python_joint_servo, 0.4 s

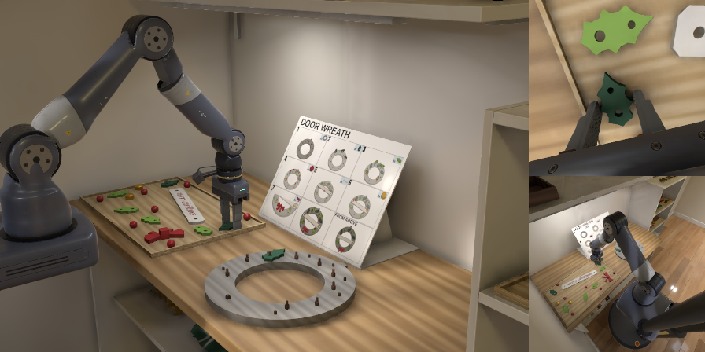R joints 0 57 82 0 41 -3, 548 1 818, 0 0 -100, -6 100 0, 42. Torso joints 538. Base. Camera -245 -1414 1460, 51 80 -30, 84 -54 -3
arm.servo_j([-0.002, 0.999, 1.426, 0.001, 0.720, -0.059])
arm.gripper.move(0.042)
torso.move(0.538)
base.move(0.000, 0.000, 0.000)

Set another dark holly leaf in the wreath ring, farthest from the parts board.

arm.servo_j([-0.002, 0.999, 1.426, 0.000, 0.722, -0.050])
arm.gripper.move(0.034)
